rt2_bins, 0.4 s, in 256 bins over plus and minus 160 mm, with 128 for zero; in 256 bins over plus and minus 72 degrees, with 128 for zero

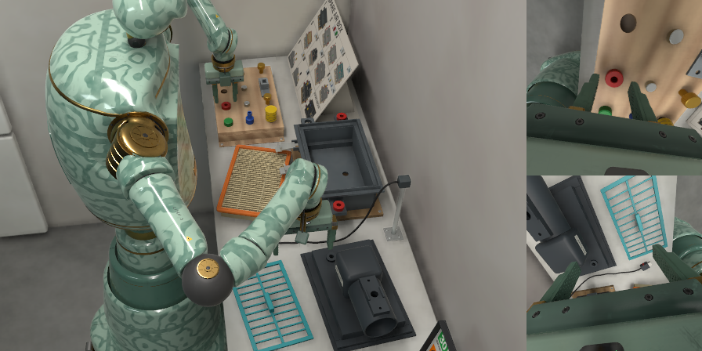R 390 -309 219, 1 0 -100, -100 -5 -1, 110. L 237 389 80, 0 0 -100, 100 6 0, 45. Base. Camera 245 -1229 1397, 4 70 -72, 100 -7 -1

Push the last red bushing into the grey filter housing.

0 128 128 128 128 128 128 0 128 127 113 128 127 128 150 128 128 128
